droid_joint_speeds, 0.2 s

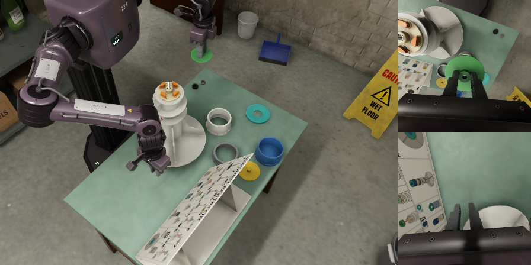R joints 113 56 -129 102 -69 8 53, 468 -318 872, 0 0 -100, -99 17 0, 15. L joints 145 19 -119 104 -70 47 -6, 435 69 1116, 0 1 -100, -7 100 1, 23. Torso joints 698. Base. Camera 856 -755 1915, -26 52 -82, 88 48 2

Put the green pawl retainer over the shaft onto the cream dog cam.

[0.00, 0.00, 0.00, 0.00, 0.00, 0.00, 0.00, 0.86, -0.03, -0.60, 0.34, -0.22, 0.19, 0.15, -0.48, 0.86, -0.001, 0.000, 0.000, 0.00]
